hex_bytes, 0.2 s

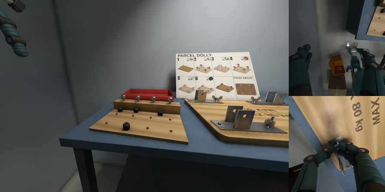R 460 98 192, 4 100 5, 44 -7 89, 6, tips 0 -13 145, 12 11 146, -12 9 147. L -324 -43 221, -1 100 0, 99 1 -13, 126, tips 0 75 145, 12 -74 147, -12 -74 147. Base. Camera 156, 0 25 97, 100 0 0

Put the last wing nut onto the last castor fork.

7F880284F7DA7F37FFFFF800800800800800800800800800800800800800800800000800800800800800800800800800800800800
